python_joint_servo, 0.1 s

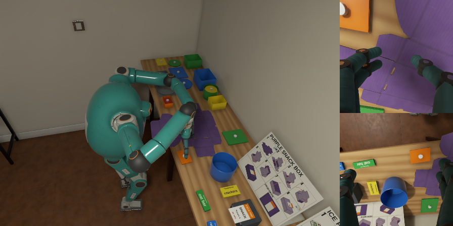R joints 108 109 -68 120 120 -106 -50, 300 -379 302, 0 0 -100, 0 100 0, 126, tips 0 -75 146, 12 74 147, -12 74 147. L joints 99 11 -71 76 86 -92 8, 411 -133 87, 0 0 -100, -25 97 0, 46, tips 0 32 146, 12 -31 146, -12 -31 147. Torso joints 477. Base. Camera 32 -1087 1241, 19 70 -69, 98 -21 5
right.servo_j([1.882, 1.901, -1.191, 2.091, 2.100, -1.842, -0.875])
right.gripper.move(0.126)
right.move_thumb(0.000, -0.075, 0.146)
right.move_index(0.012, 0.074, 0.147)
right.move_middle(-0.012, 0.074, 0.147)
left.servo_j([1.721, 0.194, -1.236, 1.318, 1.506, -1.602, 0.147])
left.gripper.move(0.046)
left.move_thumb(0.000, 0.032, 0.146)
left.move_index(0.012, -0.031, 0.146)
left.move_middle(-0.012, -0.031, 0.147)
torso.move(0.477)
base.move(0.000, 0.000, 0.000)

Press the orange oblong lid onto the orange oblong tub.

right.servo_j([1.883, 1.900, -1.191, 2.092, 2.100, -1.844, -0.872])
left.servo_j([1.720, 0.197, -1.235, 1.323, 1.505, -1.601, 0.149])
left.move_index(0.012, -0.031, 0.147)
base.move(-0.007, -0.028, -0.054)
